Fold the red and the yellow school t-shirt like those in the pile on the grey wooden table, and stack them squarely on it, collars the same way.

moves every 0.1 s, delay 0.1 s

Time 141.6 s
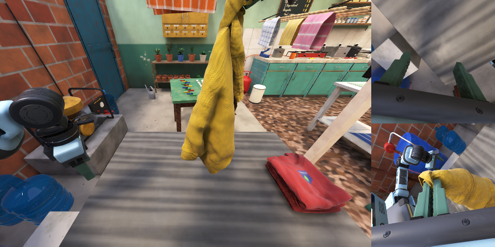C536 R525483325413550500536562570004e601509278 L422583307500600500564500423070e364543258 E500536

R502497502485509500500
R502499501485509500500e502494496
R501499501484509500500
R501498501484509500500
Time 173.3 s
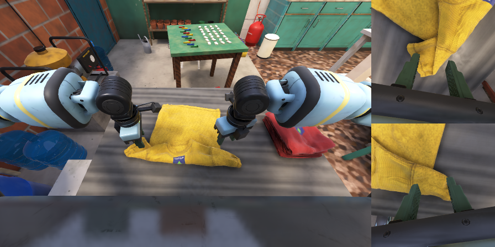C554 R534600306500600501592500539043e609540286 L457601305500600500521500402044e383541284 E500554

R489506502500482500500e489499507 L507506501500497500500
R489507501500482500500 L506506501500497500500
R489507502500482500500 L507506501500497500500
R489508501500482500500 L507507501500497500500
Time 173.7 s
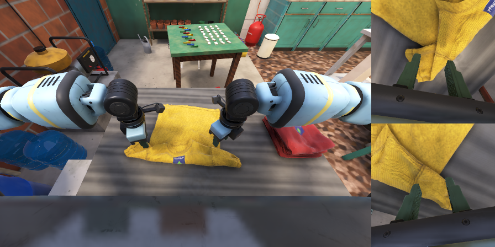C554 R530603307500600500578500563041e604541289 L460604306500600500526500403041e386543286 E500554

R489508501500481500500 L507507502500497500500
R489509501500482500500 L506507502500497500500
R489509502500482500500 L506508501500497500500
R490508502500483500500 L506508501500497500500
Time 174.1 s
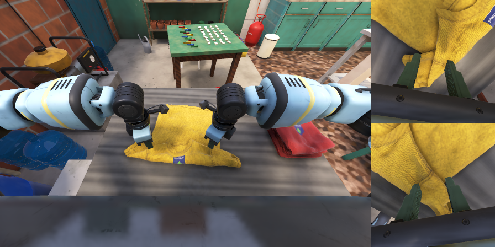C554 R525606308500600500558500581041e599543292 L463607307500600500530500405041e389545288 E500554

R491507501500485500500 L506506501501497500500
R492506500501489500500 L504504501
R495504501501493500500 L502503500500499500500
L501502500
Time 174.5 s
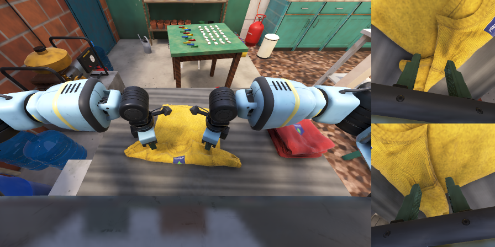C554 R521609308500600501541499591041e596545293 L465609307500600500533500406041e391546289 E500554

R499500500500499500500
hold
R500500500
hold
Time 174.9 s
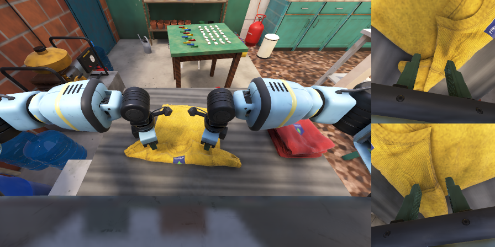C554 R521610308500600501539499592041e596545293 L466610307500600500534500406041e391546289 E500554

R498502499 L503502500
R495504498500500500497e497500502 L506504499500500500497
R493507497e494501503 L508507498
R491509497499500500500e493505503 L510510498
R491512497e492507503 L509512498
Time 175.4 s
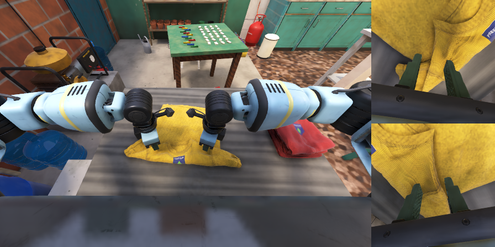C554 R519611307500600501539499592038e593546294 L468612306500600500534500406038e394548290 E500554

R493514498e493508502 L507514499
R495515499e495508501 L504515500
R497514499 L501514499
R499510500 L500511500
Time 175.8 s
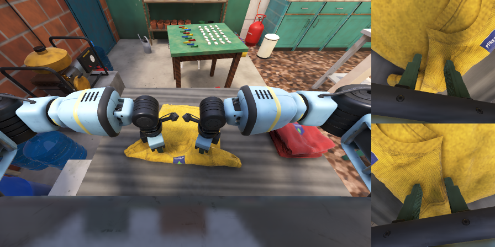C554 R516617306500600500539500592038e591549295 L471618306500600500534500406038e396551291 E500554

R499507500 L500507500
L500504500
R500501500500501501500 L500502500
hold
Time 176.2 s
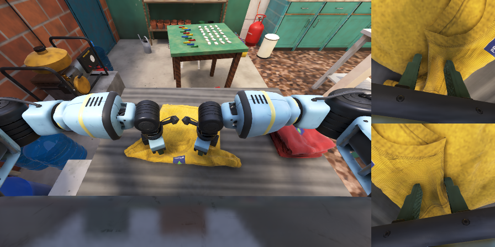C554 R515620306500600500539500592038e591550295 L471620306500600500534500406038e396552291 E500554

R500501500500500500500
R500501500500500500492 L500500500500500500492
R500501499500500499500 L500500499
R500501498500499499490 L500500499500500500492
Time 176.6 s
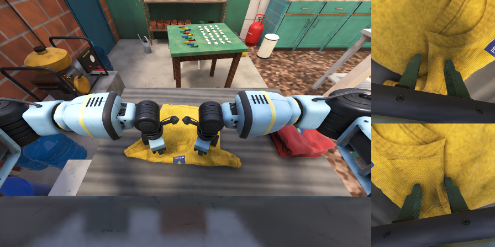C554 R516620306500600500540500592030e590550295 L471620306500600500534500406030e396552291 E500554

R499501499500499499493 L500500499
R499501499500500500490 L501501499500500500490
R500501499 L501501498500500500490
R500501499500500500493 L500500498500500500495
